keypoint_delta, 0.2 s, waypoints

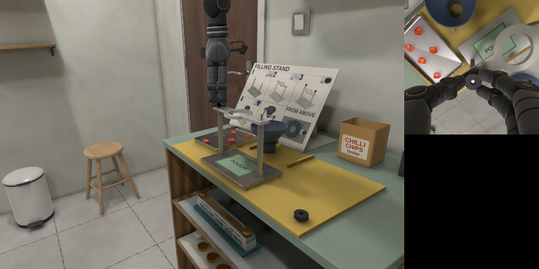R 44 178 816, 0 100 1, -14 1 -99, 18, tips 0 -21 176, 15 20 178, -15 19 178. Base. Camera 386, -2 34 94, 100 5 0

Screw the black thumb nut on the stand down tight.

R501500500507500482492499519t500507497i500494498m500495498 B500500500
